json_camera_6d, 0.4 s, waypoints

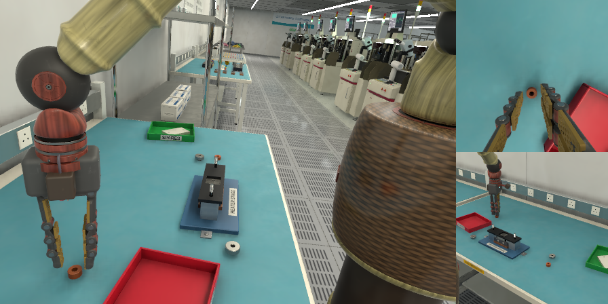R -252 163 481, -11 92 38, 93 -3 36, 32. Camera 1257, 11 -92 -38
{"arm": {"position": [-0.252, 0.163, 0.481], "rotation": [-0.340, -0.394, 0.854, 0.934, -0.032, 0.357], "gripper": 0.032}}

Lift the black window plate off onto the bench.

{"arm": {"position": [-0.204, 0.088, 0.493], "rotation": [-0.246, -0.396, 0.884, 0.962, 0.011, 0.273], "gripper": 0.032}}
